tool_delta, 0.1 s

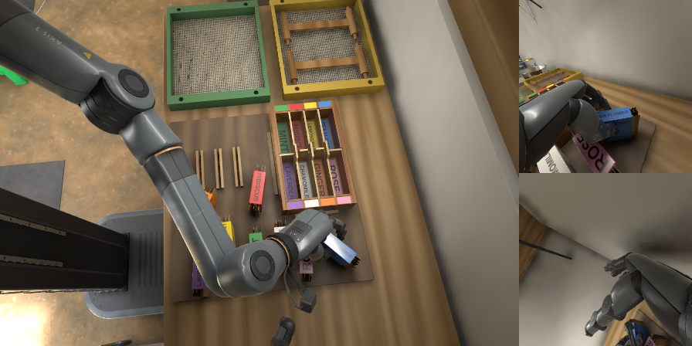R 68 386 -82, 68 -1 74, 71 26 -65, 96, tips 17 -13 122, 29 106 124, 6 107 125, -18 107 121. L 142 639 81, 50 86 -13, -48 15 -86, 11, tips 17 -28 123, 25 -67 125, 6 -44 70, -13 -41 62. Camera 722, 0 94 34, 100 0 0

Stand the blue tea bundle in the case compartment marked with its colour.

R500500500 L505497492500500500489t501495499i500506499m500500497r500500498
